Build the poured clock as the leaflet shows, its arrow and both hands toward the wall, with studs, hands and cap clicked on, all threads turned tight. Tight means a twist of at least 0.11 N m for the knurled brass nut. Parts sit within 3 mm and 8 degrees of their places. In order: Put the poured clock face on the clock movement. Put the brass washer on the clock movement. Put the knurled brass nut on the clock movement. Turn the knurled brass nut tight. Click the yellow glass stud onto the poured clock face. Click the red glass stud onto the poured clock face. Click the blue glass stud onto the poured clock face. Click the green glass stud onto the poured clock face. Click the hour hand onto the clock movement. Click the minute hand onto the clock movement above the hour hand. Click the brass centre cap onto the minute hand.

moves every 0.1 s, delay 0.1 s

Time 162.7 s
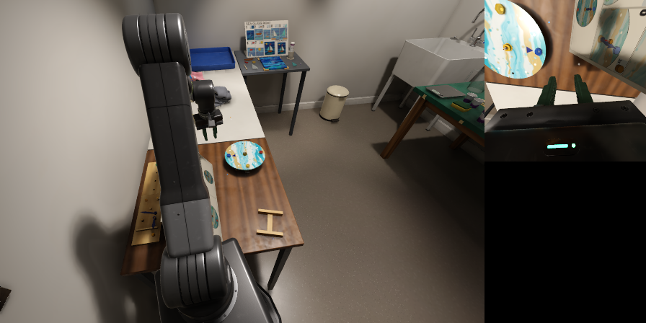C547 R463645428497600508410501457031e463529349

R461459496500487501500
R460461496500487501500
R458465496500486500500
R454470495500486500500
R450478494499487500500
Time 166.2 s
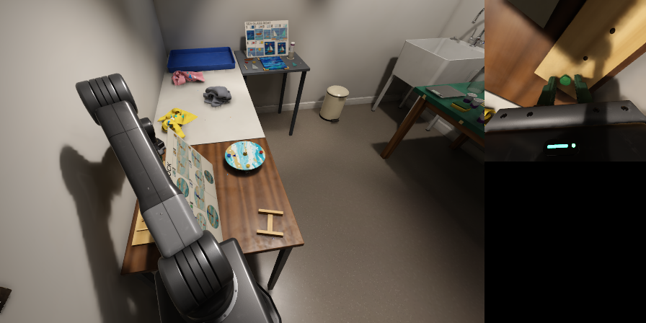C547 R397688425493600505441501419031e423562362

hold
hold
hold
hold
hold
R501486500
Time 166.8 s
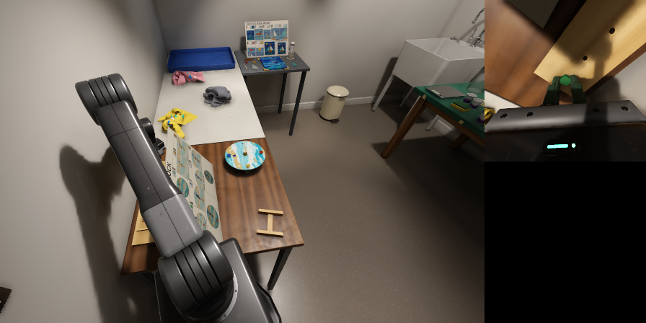C547 R397688425493600505441501419018e424562362

R501472500
R501458499500501500500
R502451499499503500500
R504445501499504500500
R507445503500506500500
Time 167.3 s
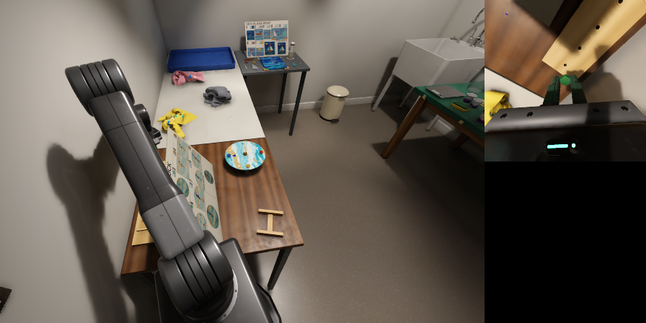C547 R398667425493600505438500421018e429549355

R513447505500508500500
R521451506500509500500
R533459509500510500500
R543469511500511500500
R550481513500510500500
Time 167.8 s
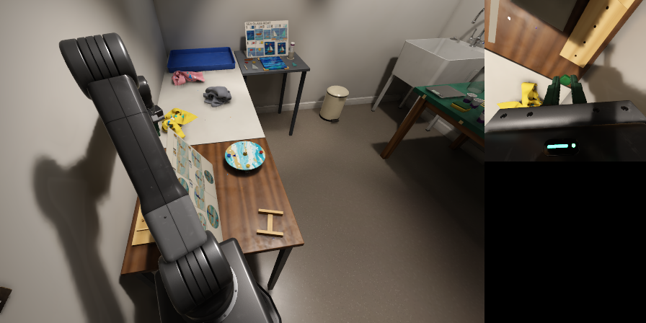C547 R411643429494600507425500433018e440537350

R553489513500509499500
R553497513500509499500
R553502513500510500500
R554507513500510500500
R554509513500509500500
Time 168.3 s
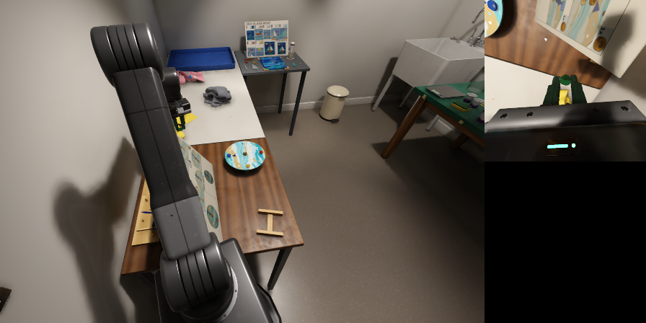C547 R440642437495600507415500448018e453535354

R552512512500509500500
R551515512500509499500
R551517512501509499500
R550518512501509500500
R550519512500509500500
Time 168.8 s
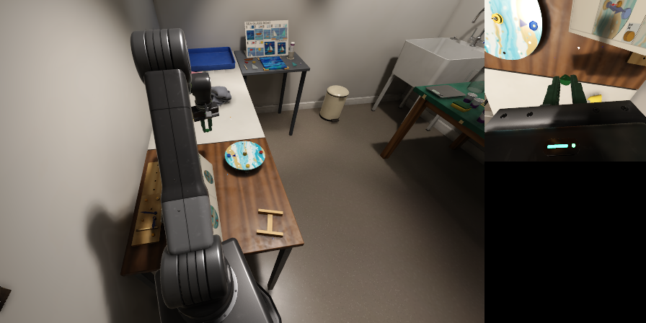C547 R467651444497600508407500462018e465540362

R550520512500509499500
R550519512501509499500
R549518511501509500500
R548518511500509500500
R544518510500508500500
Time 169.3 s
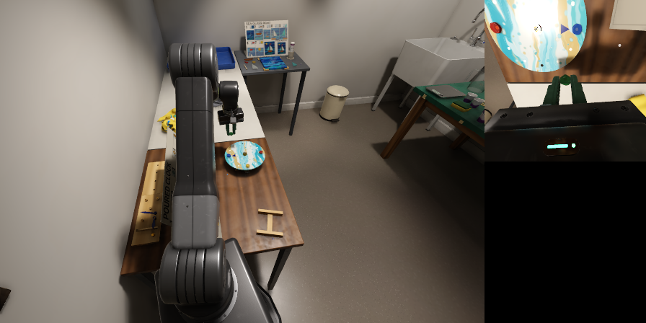C547 R494661450498600508402500478018e478550371

R531518507500506499500
R517516503501504499500
R506510501
hold
hold
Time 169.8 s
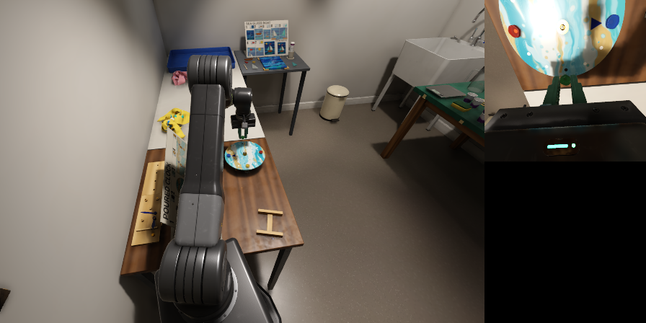C547 R503668453499600509401501485018e483556375

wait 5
R498500499
R498502499
R498508499
R499513499
R499516499
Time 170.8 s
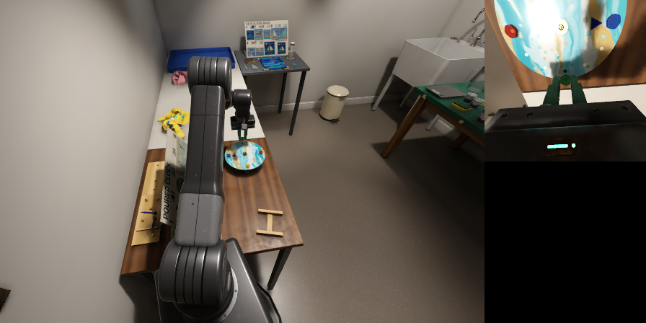C547 R502672453499600509401501484018e483558376

R500516499
R500511499
R500505499
R499502499
R499502498
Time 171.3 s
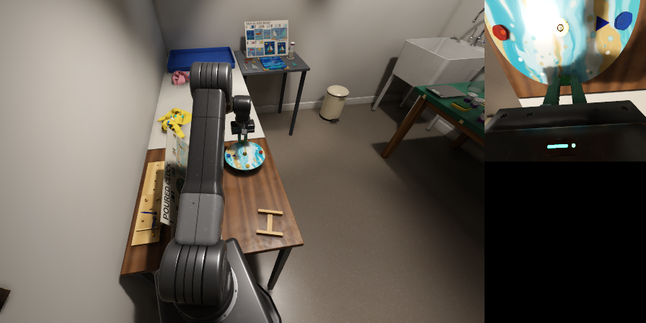C547 R502678453499600509401501484018e483561378

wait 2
R500499499
hold
R500500498
R500502497
R500506497
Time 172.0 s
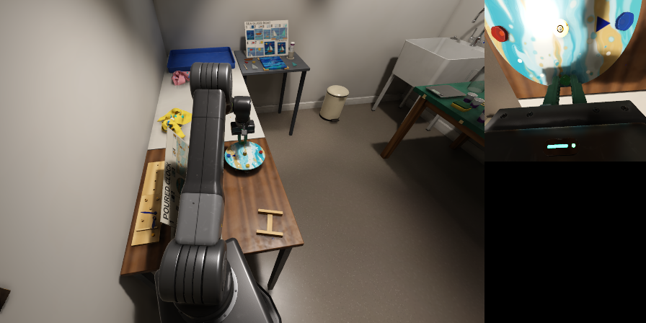C547 R502678453499600509401501484018e483561378

R500509497
hold
hold
R500503498
R500499499
